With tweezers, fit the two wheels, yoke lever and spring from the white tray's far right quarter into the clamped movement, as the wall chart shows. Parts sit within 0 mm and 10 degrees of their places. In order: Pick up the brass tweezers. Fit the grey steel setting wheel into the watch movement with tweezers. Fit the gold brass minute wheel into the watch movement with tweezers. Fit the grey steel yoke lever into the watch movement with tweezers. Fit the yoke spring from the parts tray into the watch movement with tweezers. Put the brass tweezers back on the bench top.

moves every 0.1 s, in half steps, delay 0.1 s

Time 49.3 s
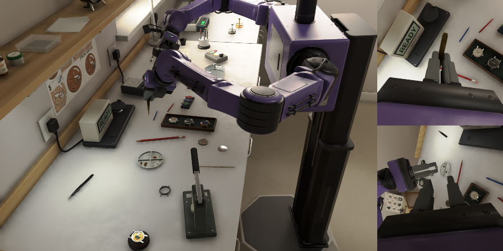C536 R465641530471550418460571558030e530616643 L458654506455575547589539524010e534610414

R500500498 L503490530499534516500
R498506488 L503490530499534516500
R493510478 L503492528499534516500
R493510478 L503492522498524512500
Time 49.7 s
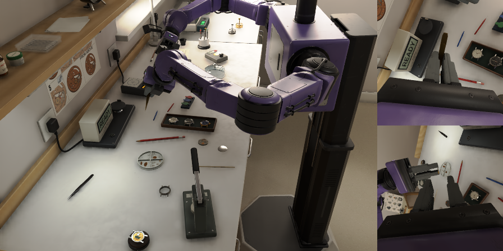C536 R465642530471550418460571558030e530616642 L459652511457573554589545510010e534610415

hold
hold
hold
R502500500
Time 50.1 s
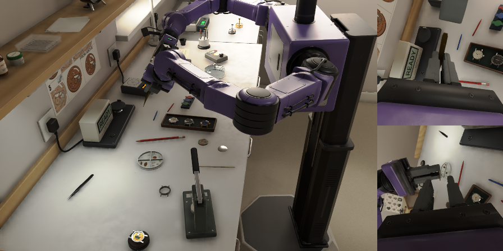C536 R464643527471550418460571558030e528616641 L459651513459571558587550500010e533611415

L500500500
hold
hold
hold
